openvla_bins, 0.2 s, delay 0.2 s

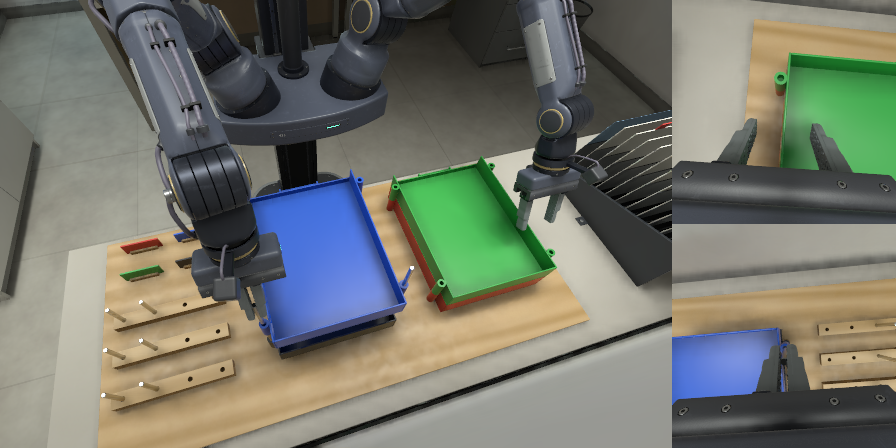R -120 127 524, 7 77 63, -96 23 -17, 6. L 430 -9 750, 10 82 56, -96 23 -17, 60. Base. Camera 749, 3 -52 -85

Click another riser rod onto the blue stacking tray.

128 131 132 128 128 128 1 128 128 128 128 128 128 139 128 128 128
